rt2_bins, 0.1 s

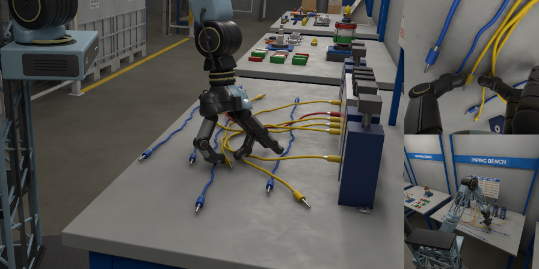R 532 -343 850, 12 -16 -98, 92 40 5, 23, tips 0 -24 158, 30 125 157, 0 23 160, -30 119 162. Base. Camera 368 -1426 1293, 9 94 -33, 100 -8 4

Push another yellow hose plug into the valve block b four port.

0 128 127 126 128 128 128 216 128 128 128 128 128 128 128 128 128 128 128 128 128 128 128
